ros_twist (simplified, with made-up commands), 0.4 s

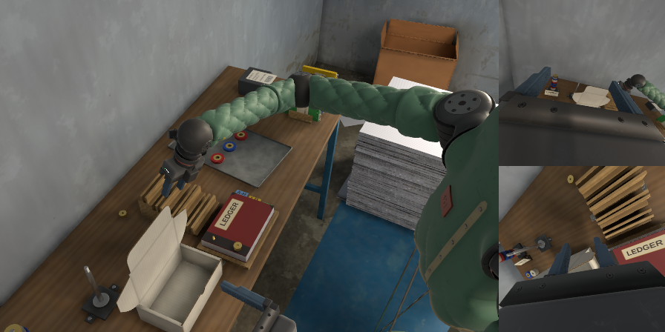R 813 -204 224, 38 1 -92, -59 -76 -25, 44. L 630 323 506, 88 -48 -7, -47 -88 12, 110. Base. Camera 543 626 1116, 5 -72 -69, -100 -6 -1

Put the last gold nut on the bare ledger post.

right_twist: {linear: {x: 0.159, y: -0.058, z: -0.005}, angular: {x: -0.25, y: -0.02, z: 0.64}}
right_gripper: {position: 0.044}
left_twist: {linear: {x: 0.000, y: 0.000, z: 0.000}, angular: {x: 0.00, y: 0.00, z: 0.00}}
left_gripper: {position: 0.110}
cmd_vel: {linear: {x: 0.000, y: 0.000}, angular: {z: 0.000}}
